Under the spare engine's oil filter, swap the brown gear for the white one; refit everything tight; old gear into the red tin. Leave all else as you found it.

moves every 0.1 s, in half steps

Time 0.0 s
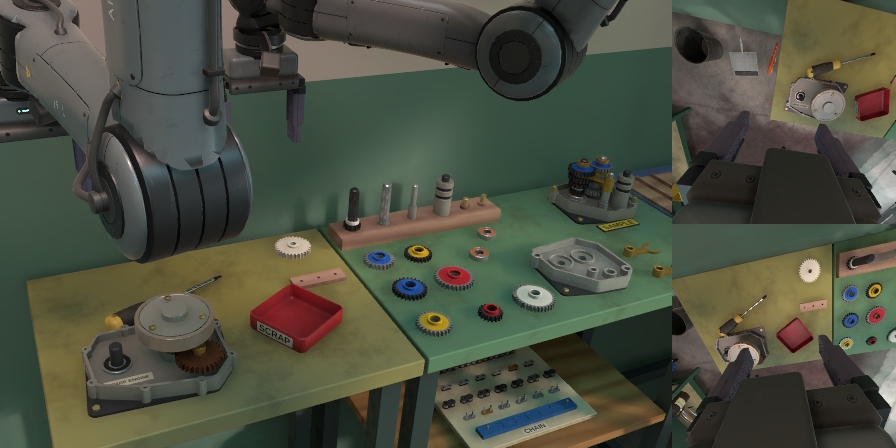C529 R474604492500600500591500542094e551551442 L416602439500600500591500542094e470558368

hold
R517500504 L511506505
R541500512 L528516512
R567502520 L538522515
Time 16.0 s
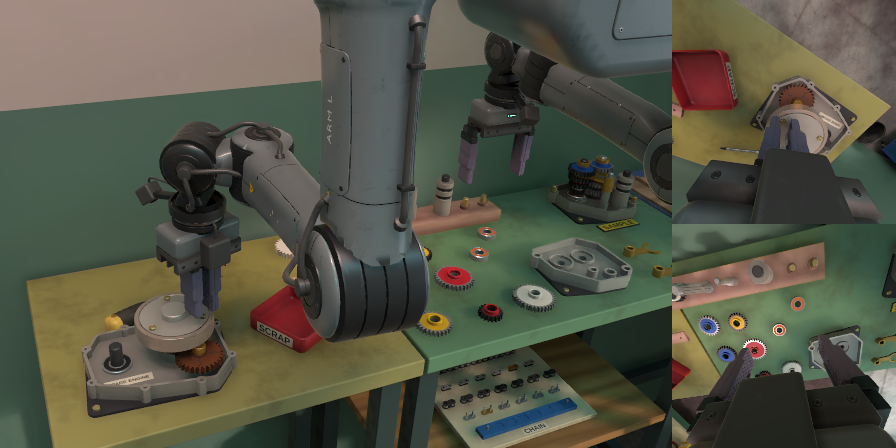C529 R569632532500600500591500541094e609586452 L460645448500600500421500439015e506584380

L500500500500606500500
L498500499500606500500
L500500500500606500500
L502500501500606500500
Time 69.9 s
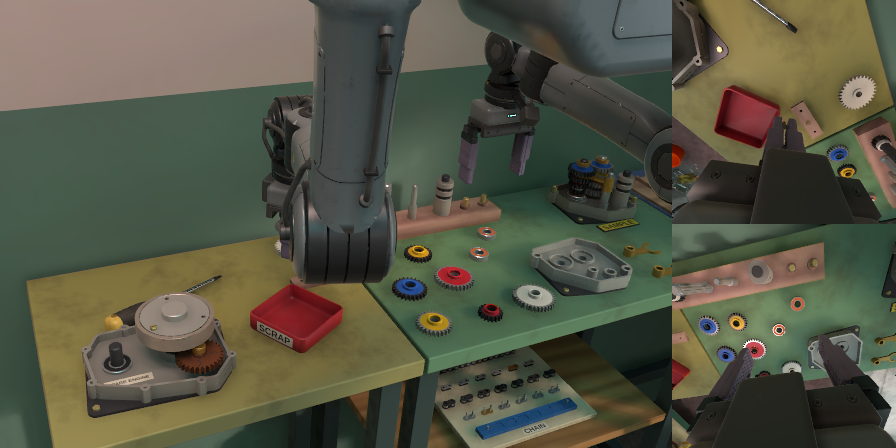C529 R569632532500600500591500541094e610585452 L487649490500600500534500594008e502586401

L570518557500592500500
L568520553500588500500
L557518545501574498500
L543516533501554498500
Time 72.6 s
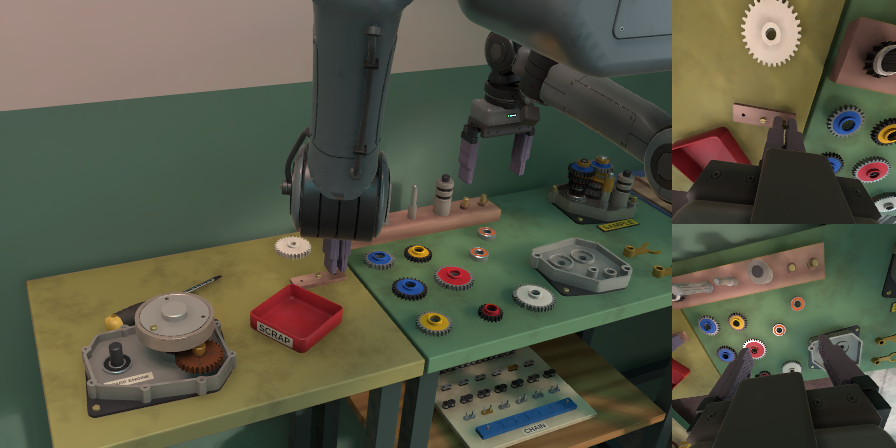C529 R569632532500600500591500541094e610585452 L505664504500600500591500542008e502583417

hold
hold
hold
hold
L498504499
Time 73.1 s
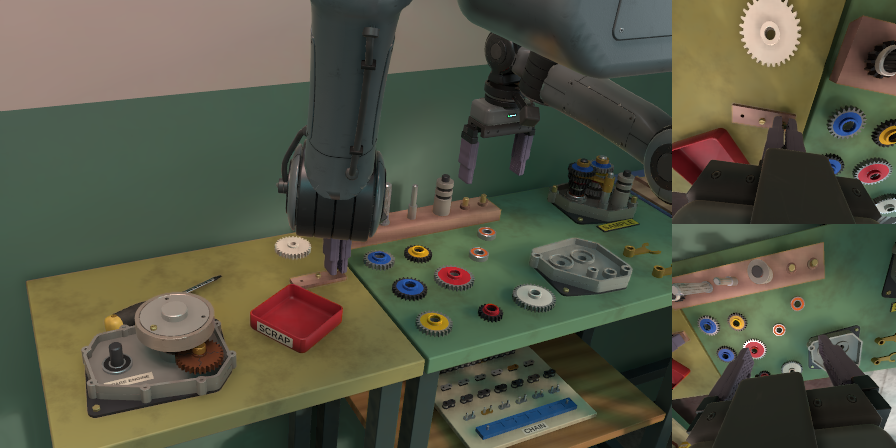C529 R569632532500600500591500541094e609586452 L505664504500600500591500542008e501583417

L498508499500500500510
L500506500500500500506
hold
hold
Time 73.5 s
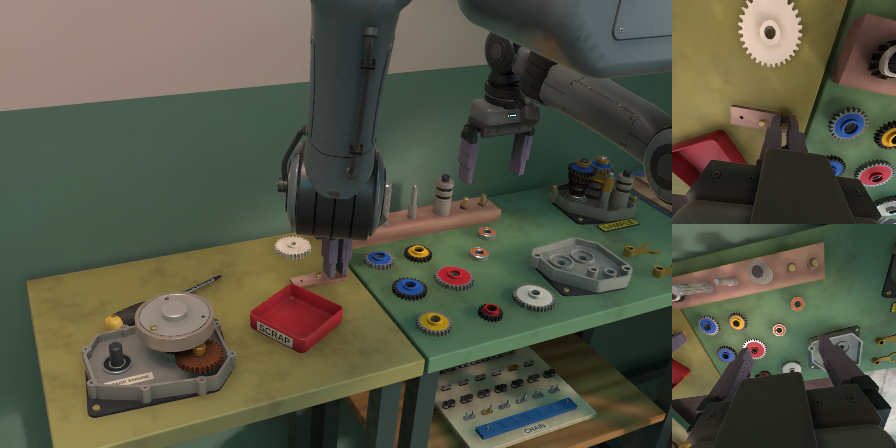C529 R569632532500600500591500541094e609586452 L505665504500600500591500542014e500583417

hold
hold
hold
hold
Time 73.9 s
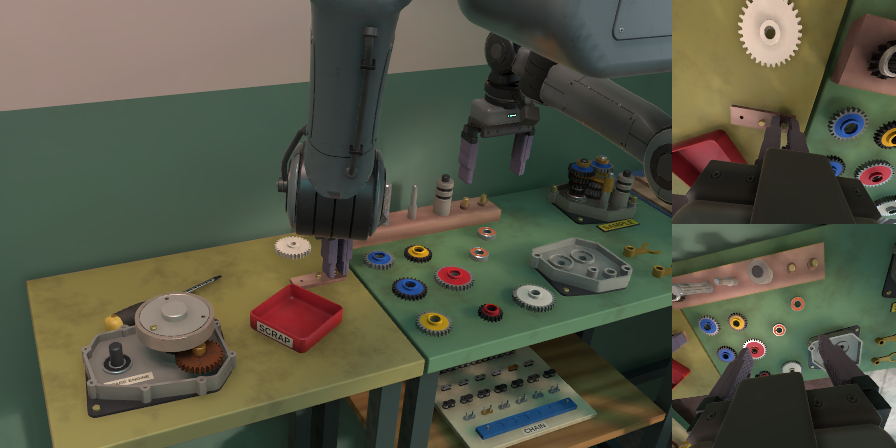C529 R569632532500600500591500541094e609586452 L505665504500600500591500542014e500583417

hold
hold
hold
L500486500
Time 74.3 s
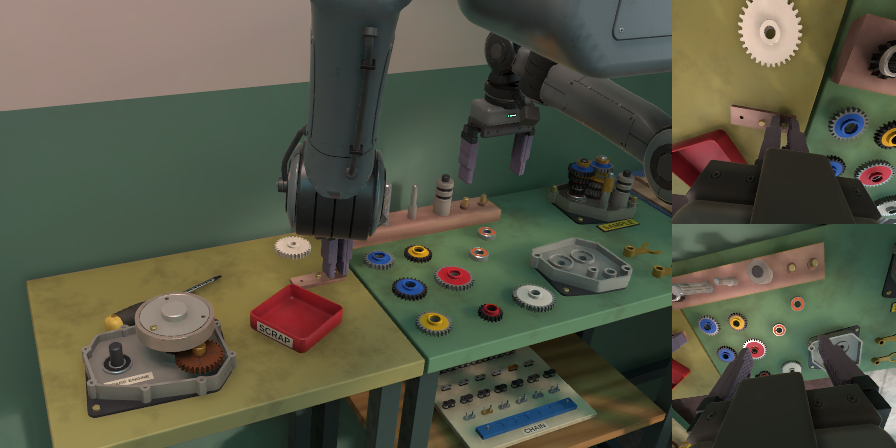C529 R569632532500600500591500541094e609586452 L505665504500600500591500542014e500583417

L500472500
L500468500
L495468497500504500500
L477466477500524500500
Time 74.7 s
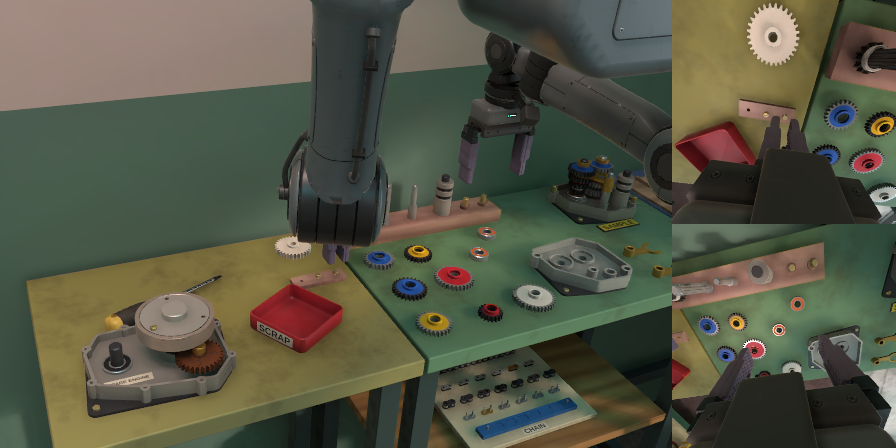C529 R569632532500600500591500541094e609586452 L504658503500600500592500539014e501584415

L456466452500546500500
L437470434500564500500
L430474426500574500500
L427478422498578499500
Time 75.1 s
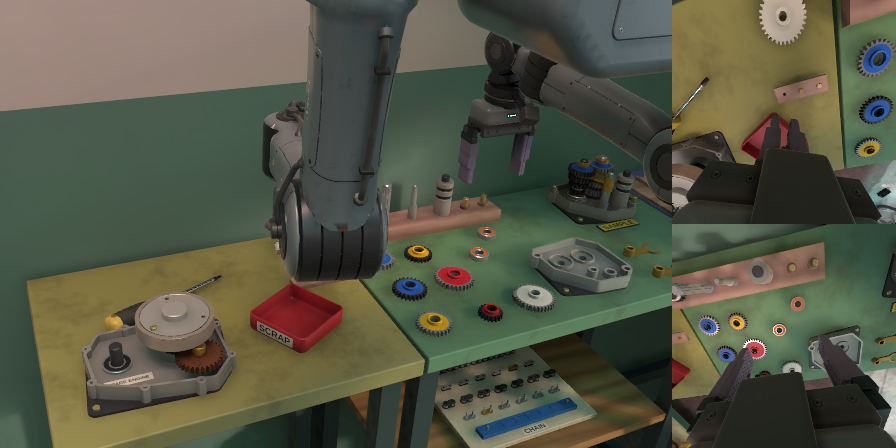C529 R569632532500600500591500541094e609586452 L490651488500600501599500490014e500586402

L426482421497580500500
L425482423499580502500
L425482423500580500500
L426484421500578500500
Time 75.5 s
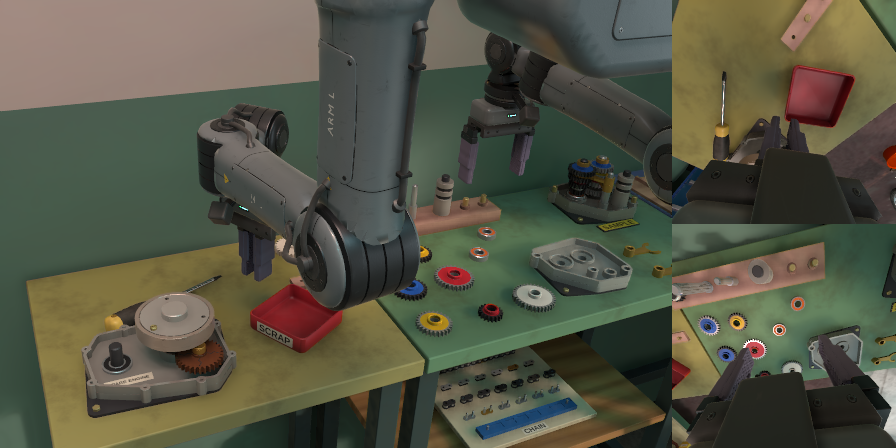C529 R569632532500600500591500541094e609586452 L473647471500600501576500435014e505586394

L426486421499578502500
L426486421499580502500
L426488424500580500500e534496521
L428488425498578499500e527496517
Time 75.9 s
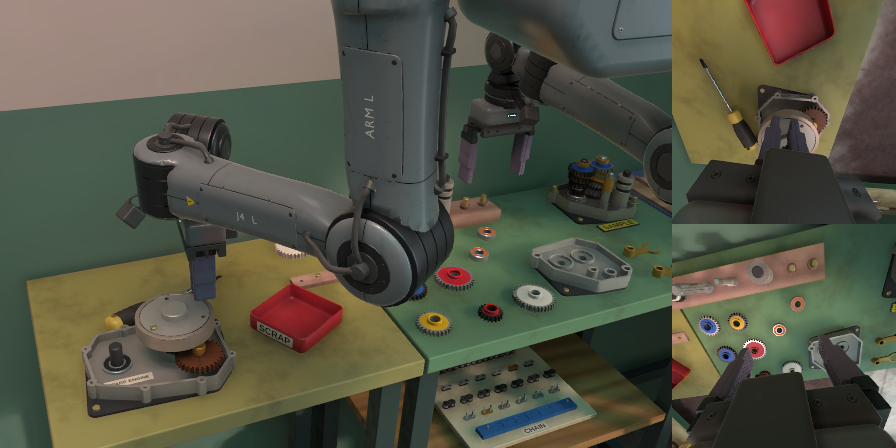C529 R569632532500600500591500541094e609586452 L459644456500600501532501405014e513585396

L430490426497576500500e516496516
L439494438499566502500e501500516
L453498452502550501500e493500510
L476500476500528500500e494500501
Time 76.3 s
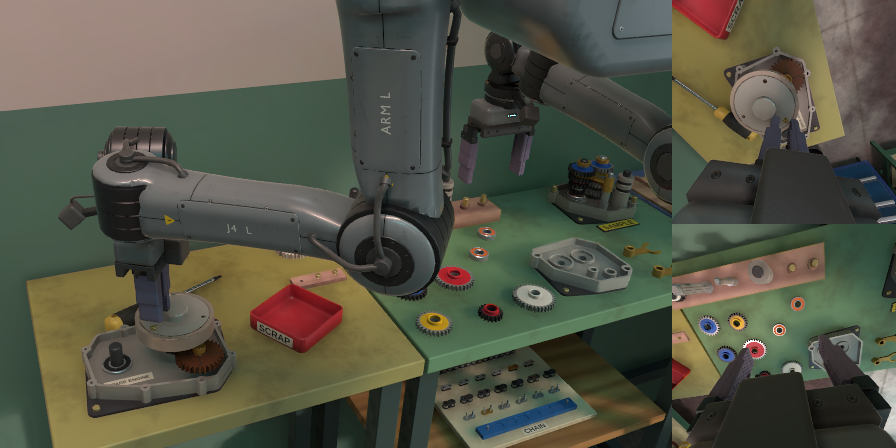C529 R569632532500600500591500541094e610586452 L445643440500600501482501402014e515585400

L492502494
hold
hold
hold
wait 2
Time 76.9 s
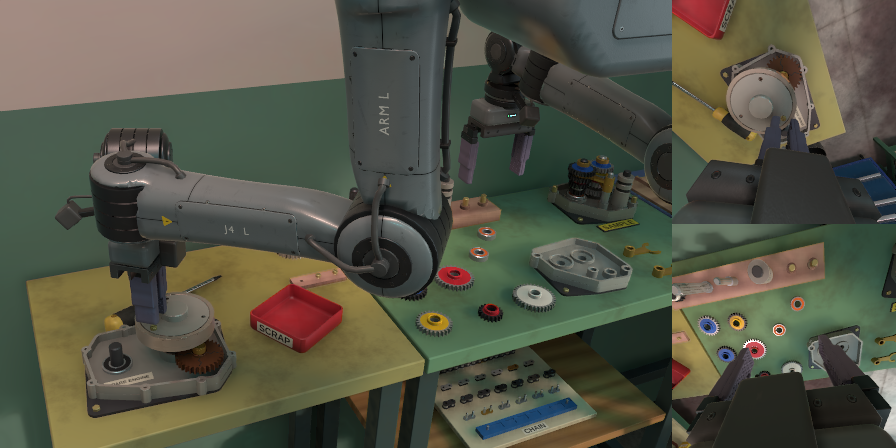C529 R569632532500600500591500541094e610585452 L445643440500600500480500402014e514585399

L500508500500546500500
L502516501502588501500e485504480
L500518500502580501500e484504467
L501520498500552500500e481502472
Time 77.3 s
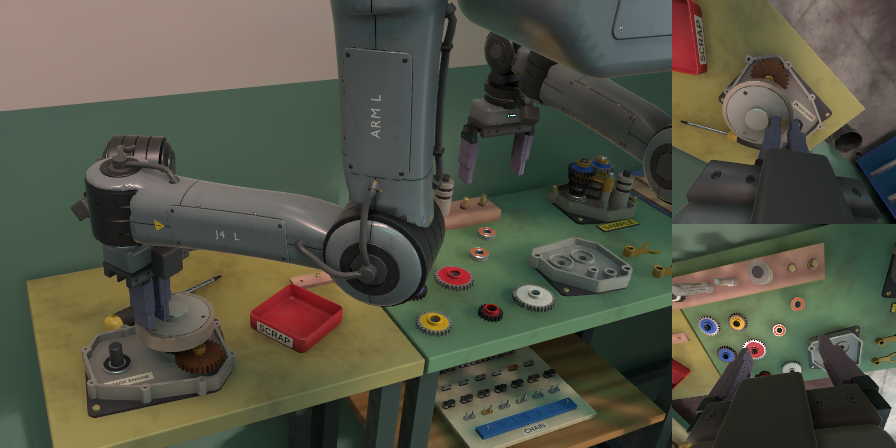C529 R569632532500600500591500541094e610586452 L445646440500600500439500421014e512585396

L500514500500526500500
L500508500500508500486
hold
L500502500
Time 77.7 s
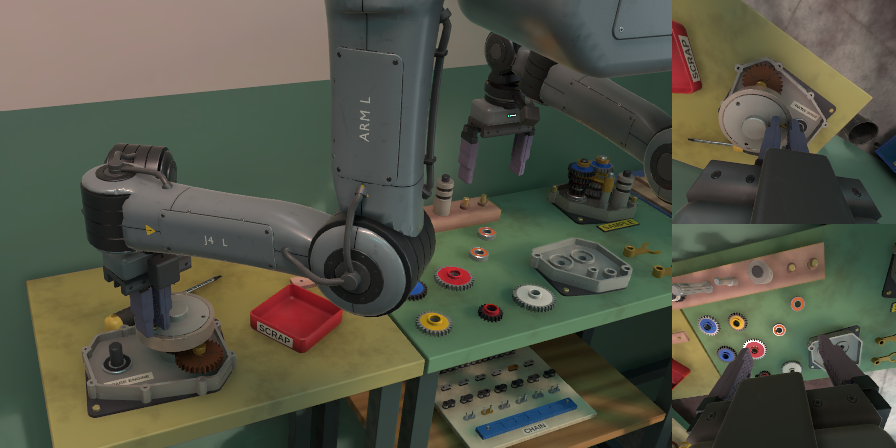C529 R569632532500600500591500541094e610586452 L445648440500600500430500429009e509586393

L499500502500500500500
L499500502500492500500
L500500500500454500500
L500500500500412500500
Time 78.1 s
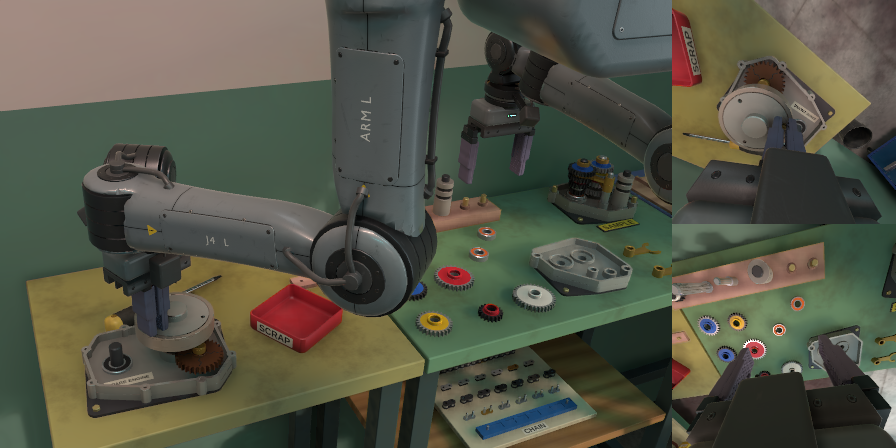C529 R569632532500600500591500541094e610586452 L445648440500600500441500419008e510586392

L500500500500394500500
L500500500500390500500
L500500500500392500500
L500500500500392500500
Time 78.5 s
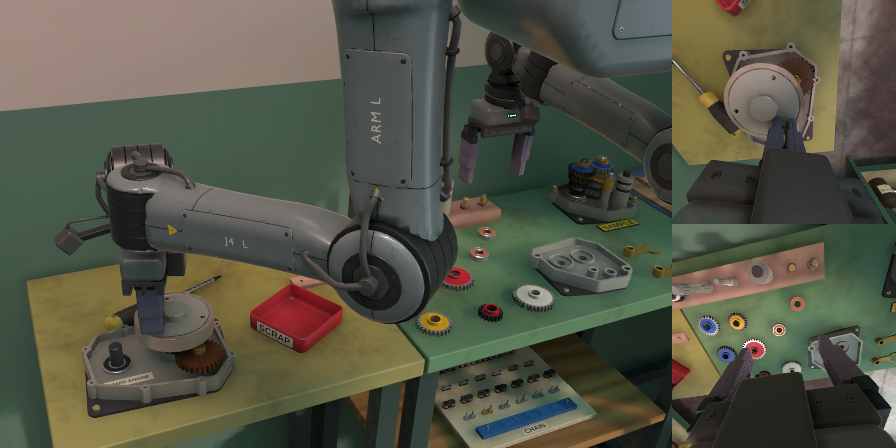C529 R569632532500600500591500541094e610586452 L445648441500600500519500402008e514585389

L500500500500392500500
L500500500500392500500
L500500500500392500500
L500500500500390500500
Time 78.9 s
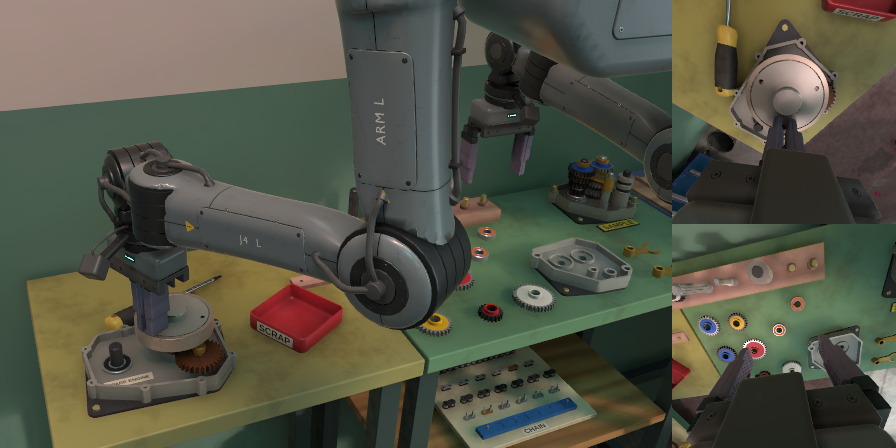C529 R569632532500600500591500541094e610586452 L445648441500600500580500439008e516584387

L500500500500390500500
L500500500500392500500
L500500500500392500500
L500500500501390498500
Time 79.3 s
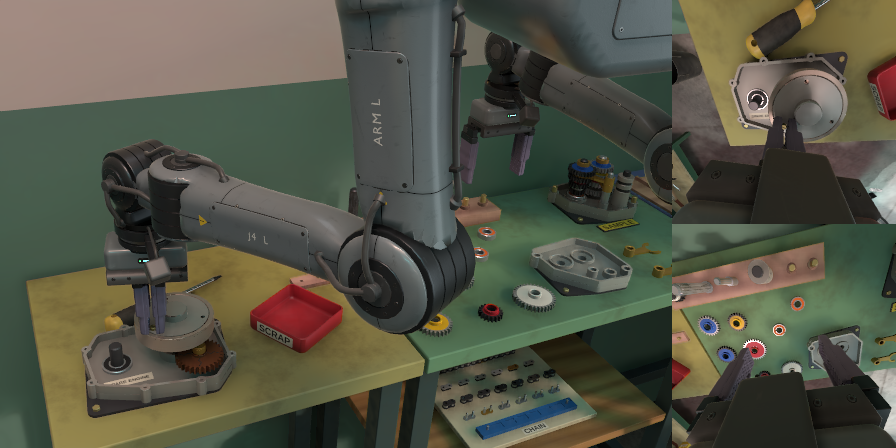C529 R569632532500600500591500541094e610586452 L445648441500600500596500529008e516584385

L500500500501392498500
L500500500500392500500
L502500501500390500500
L502500501500390500500
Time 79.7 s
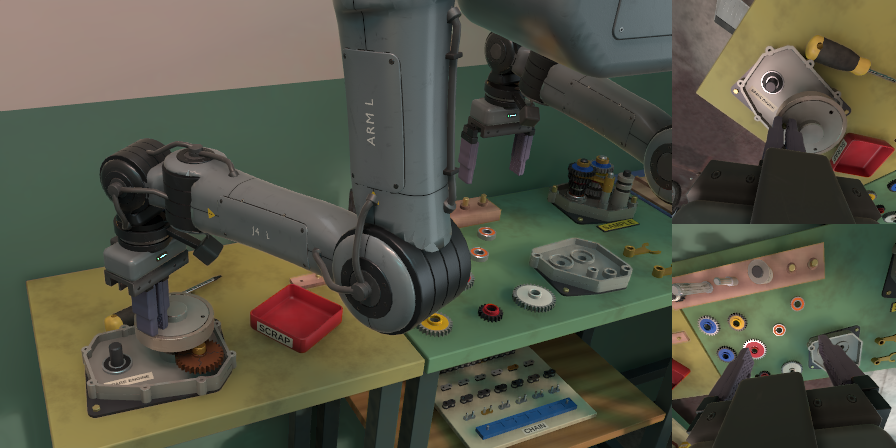C529 R569632532500600500591500541094e610586452 L445648440500600500543500590008e515584385

L502500501500390500500
L500500500501392498500
L499500502501392498500
L500500503500392500500
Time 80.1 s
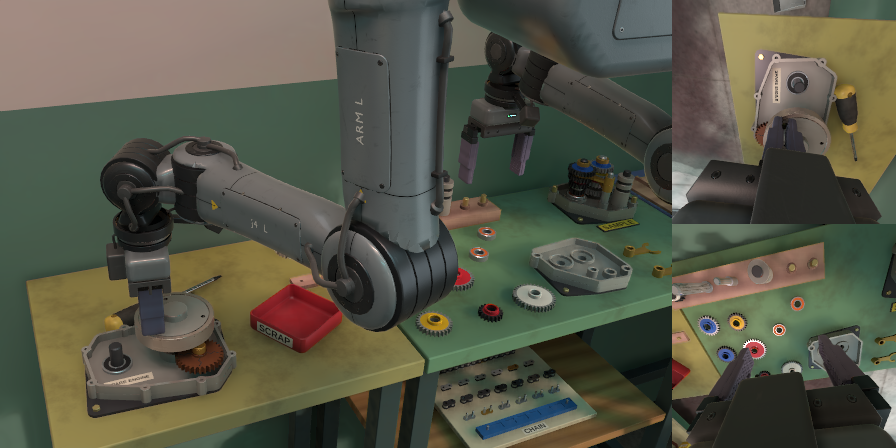C529 R569632532500600500591500541094e610586452 L445648440500600500462500592008e512585386

L500500503500392500500
L500500503500390500500
L500500503500390500500
L499500502500392500500
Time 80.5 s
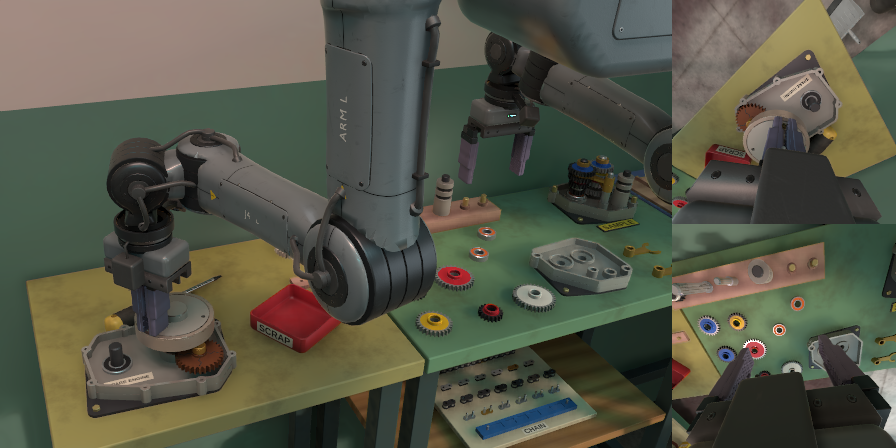C529 R569632532500600500591500541094e610586452 L445648440500600500410500544008e508586389

L499500502500392500500e496500509
L499500502500392500500e506500499
L502500501500392500500e503500500
L500500500500390500500e500502500
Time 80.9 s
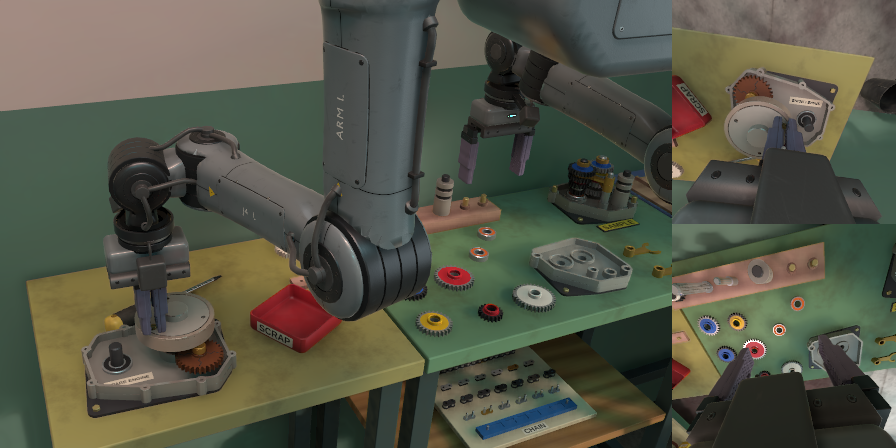C529 R569632532500600500591500541094e610585452 L445648440500600500411500454008e507586390

L500500500500390500500e501500498
L500500500500398500510e500500500
L500500500500436500506
L500500500500478500500
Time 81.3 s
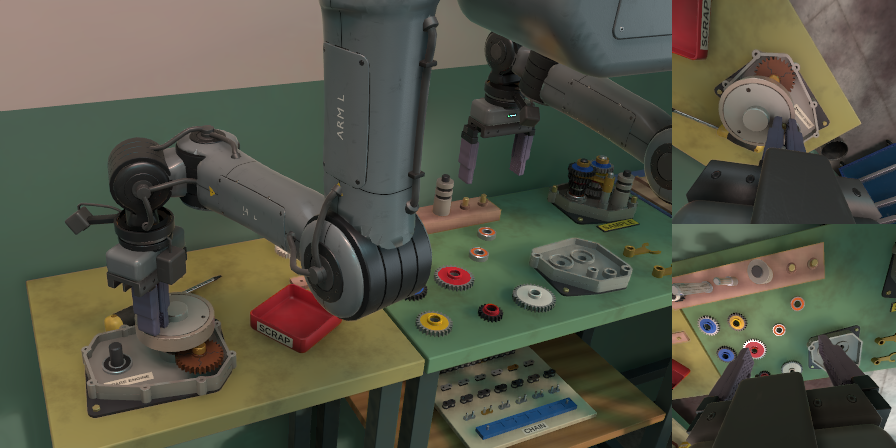C529 R569632532500600500591500541094e610586452 L445648441500600501461500408008e507586390

hold
hold
hold
hold
hold
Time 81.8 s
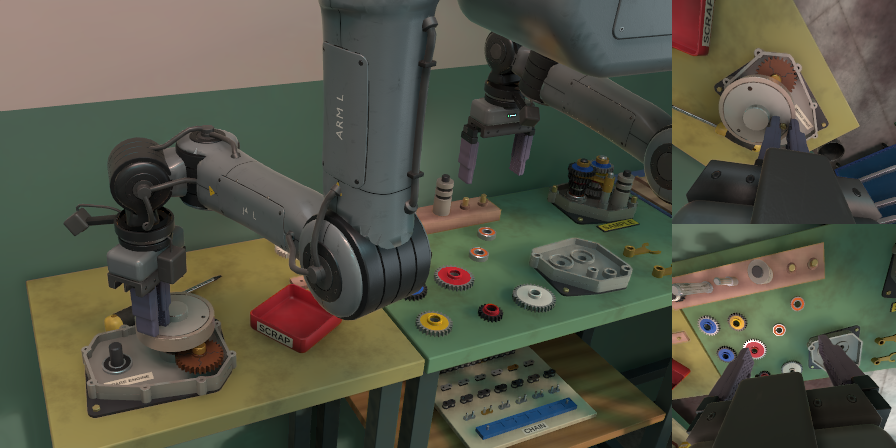C529 R569632532500600500591500541094e610586452 L445648441500600500462500408014e507586390

L498490499500538500500
L497480500500578500500
L498484499500598500500
L500494500500604500500
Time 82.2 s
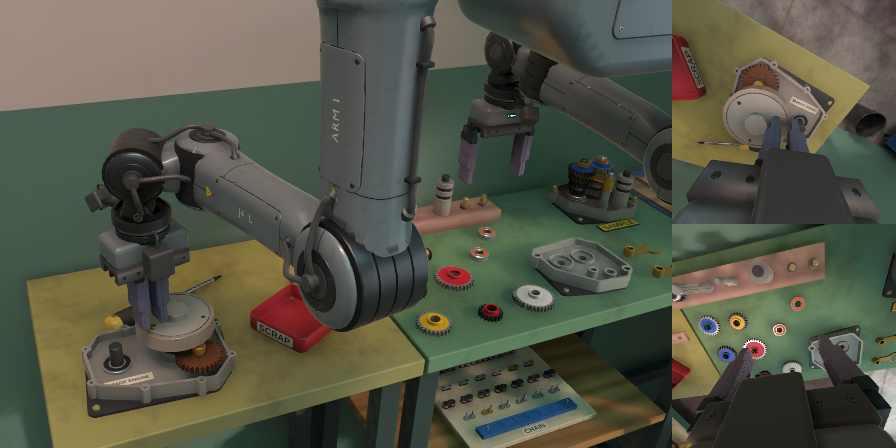C529 R569632532500600500591500541094e609586452 L444645440500600500423500436014e506585385

L502500501500606500500
L500500500500606500500
L500500500502606501500
L500500500502606501500
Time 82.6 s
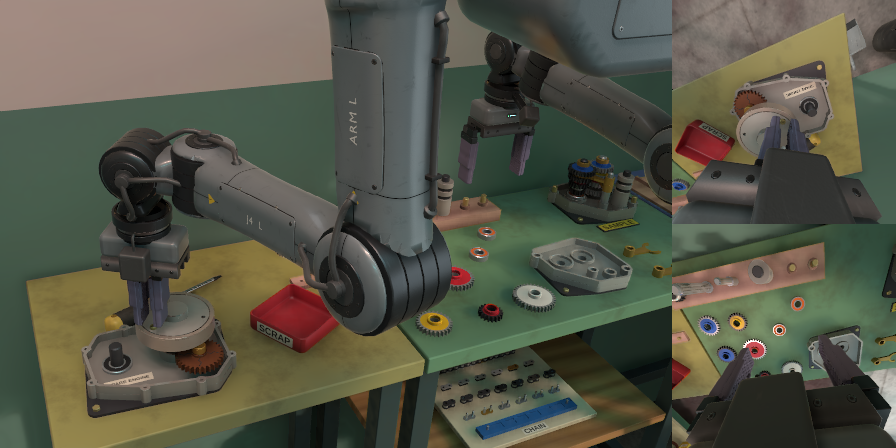C529 R569632532500600500591500541094e610586452 L445645441500600500402500522014e511585384

L502500501500606500500
L500500500500608500500
L500500500500606500500
L502500501500606500500
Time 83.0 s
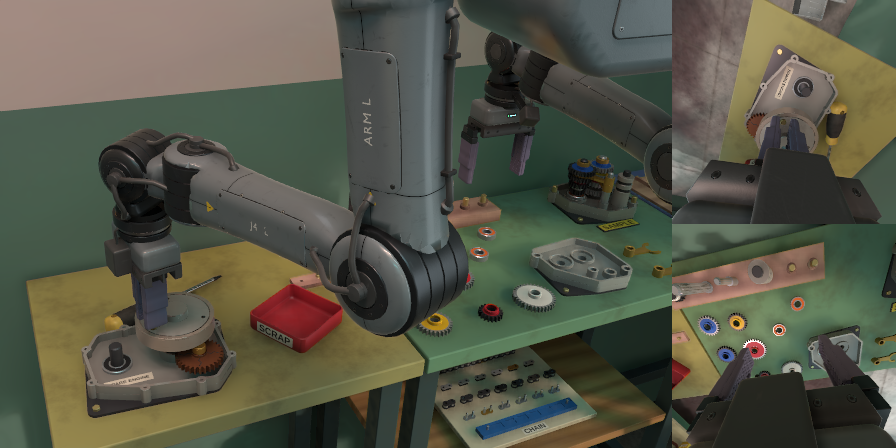C529 R569632532500600500591500541094e610586452 L445645441500600500449500586014e514584384

L500500500500606500500
L498500499500606500500
L500500500500606500500
L502500501500608500500
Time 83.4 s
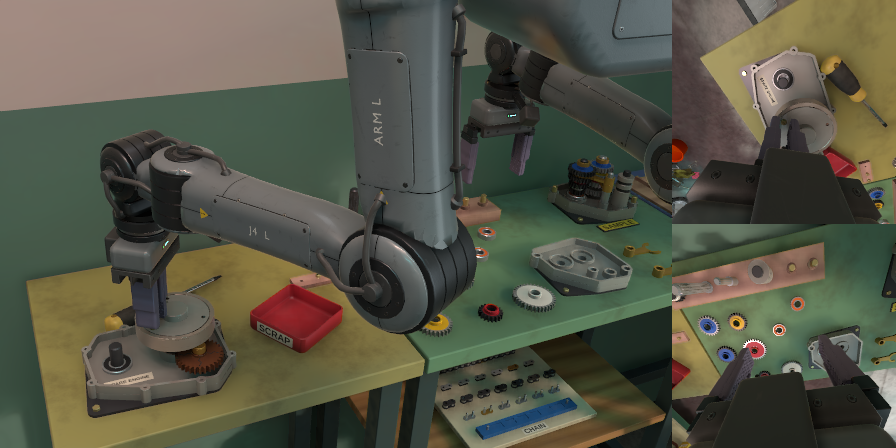C529 R569632532500600500591500541094e610586452 L445645441500600500528500596014e516584385

L500500500500608500500
L498500499500606500500
L500500500500606500500
L502500501500606500500
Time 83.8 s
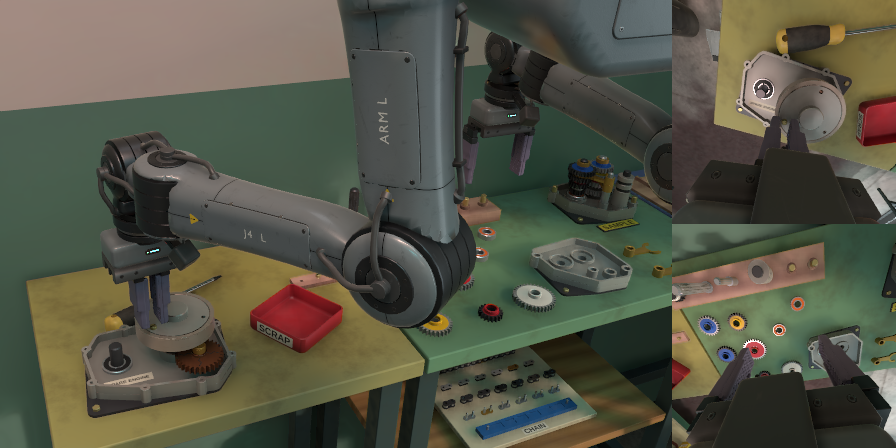C529 R569632532500600500591500541094e610586452 L445645441500600500589500545014e517584387

L500500500500606500500
L499500502500606500500
L500500500500608500500e488504528
L500500500500606500500
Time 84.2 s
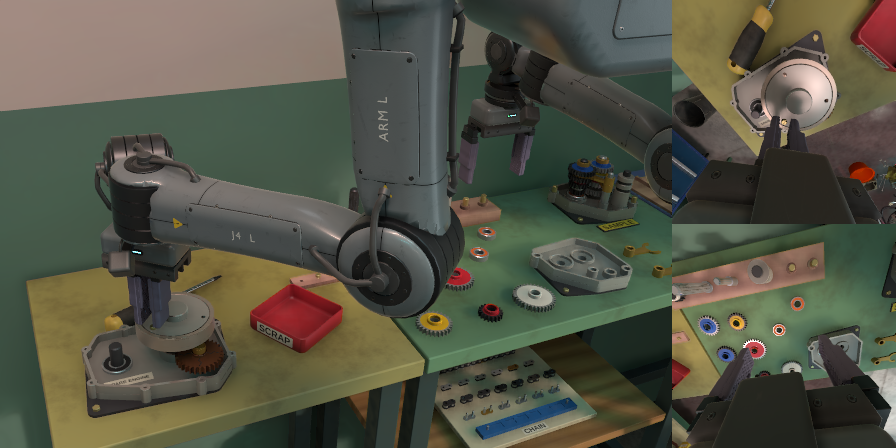C529 R569632532500600500591500541094e610586452 L445645441500600501594501466014e515585392

L500500500498606499500
L500500500500606500500
L500500500500608500500
L500500500500606500500e494502513
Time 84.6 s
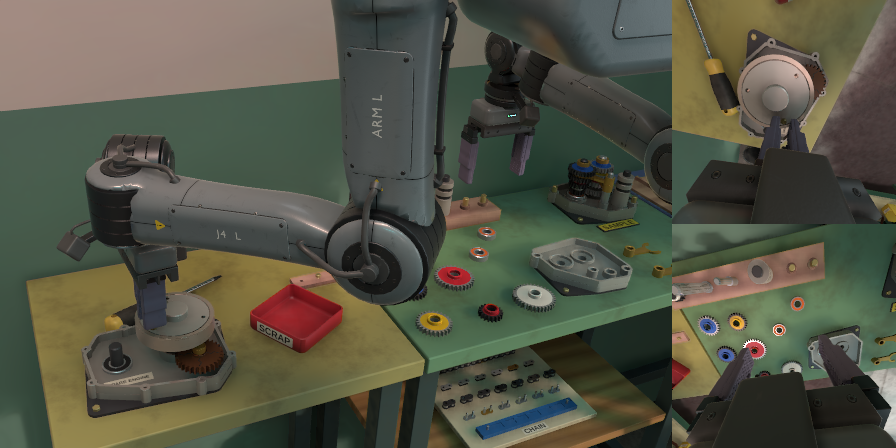C529 R569632532500600500591500541094e610586452 L445645441500600500539500408014e512585397

L499500502500606500500e500500503
L501500498500606500500e502500501
L501500498500608500500e500500500
L500502500500604500500e498500496
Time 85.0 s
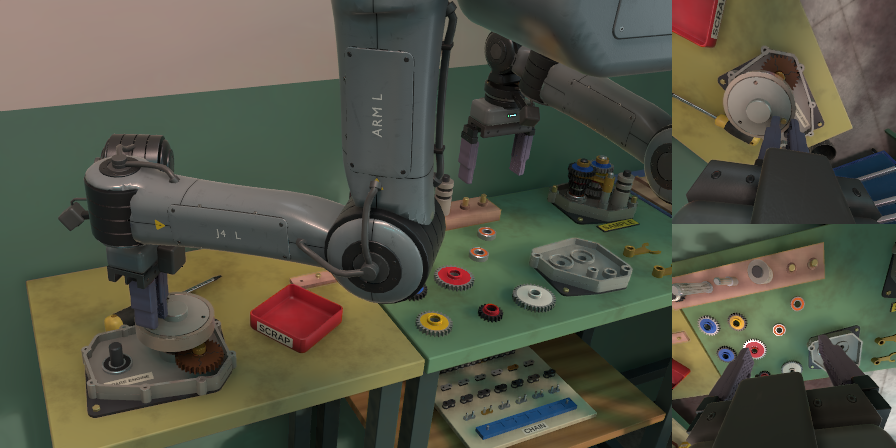C529 R569632532500600500591500541094e610585452 L445645441500600500460500408014e512585398

L500512500500586500500
L500520500500562500486e479502468
L498514499500532500500e488502472
L501506498500510500500e497502490
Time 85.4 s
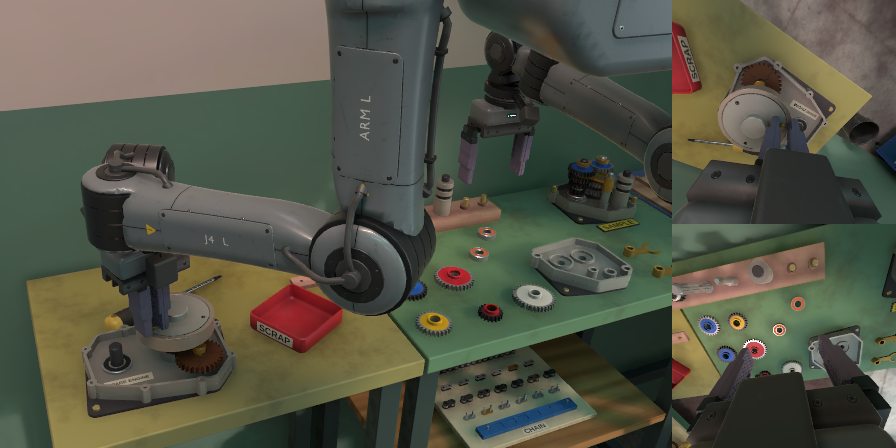C529 R569632532500600500591500541094e610585452 L445648440500600500429500429014e509585393

hold
hold
hold
L499500502500492500500
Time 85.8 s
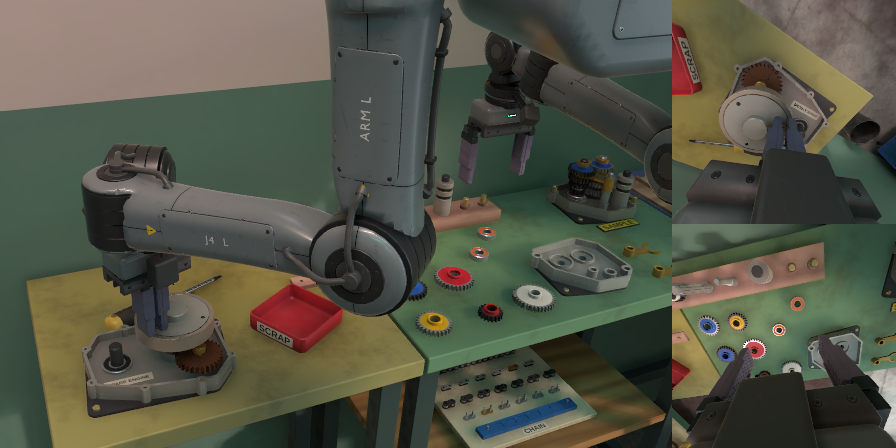C529 R569632532500600500591500541094e610586452 L445649440500600500429500429008e509586393

L499500502500454500500
L500500500500412500500
L500500500500394500500
L500500500500392500500
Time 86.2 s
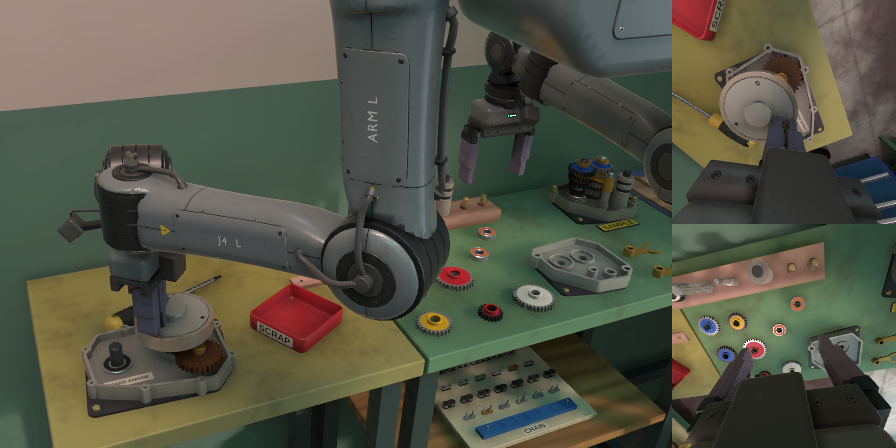C529 R569632532500600500591500541094e610586452 L445649441500600500486500401008e512585391

L500498500500392500500
L500500500500392500500
L500500500500392500500
L500500500500392500500
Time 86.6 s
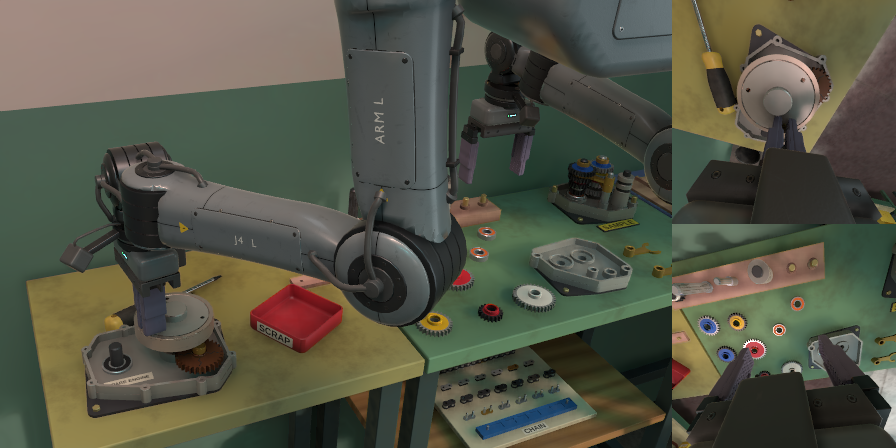C529 R569632532500600500591500541094e610586452 L445648441500600500564500423008e515585388

L500500500500392500500
L500500500500390500500
L500500500500392500500
L500500500500392500500
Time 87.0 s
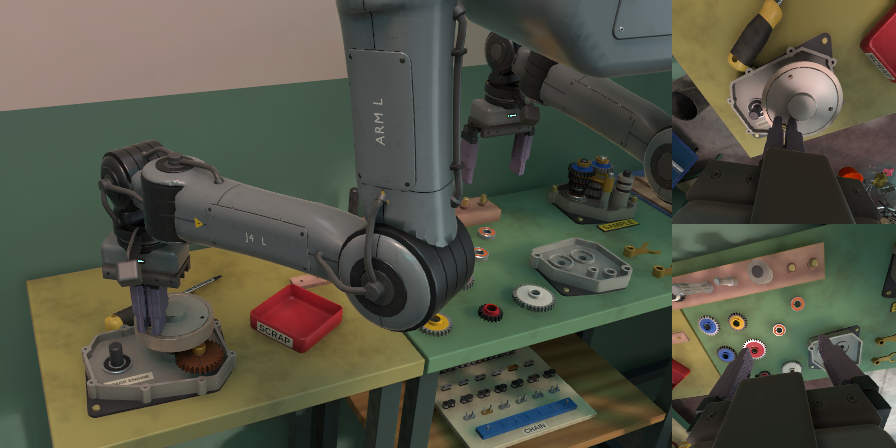C529 R569632532500600500591500541094e610586452 L445648441500600500600500495008e516584386

L500500500500390500500
L500500500500392500500
L502500501500392500500
L502500501501392498500
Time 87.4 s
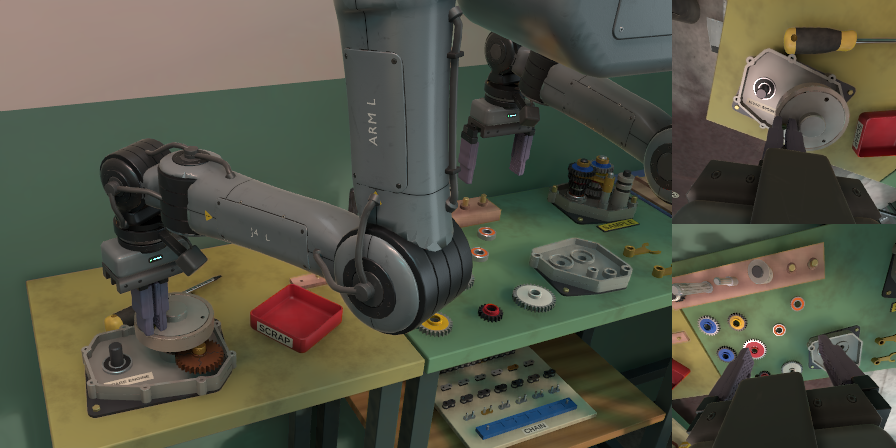C529 R569632532500600500591500541094e610586452 L445648441500600500571500571008e515584385

L500500500501392498500
L500500500500392500500
L500500500500392500500
L500500500500390500500
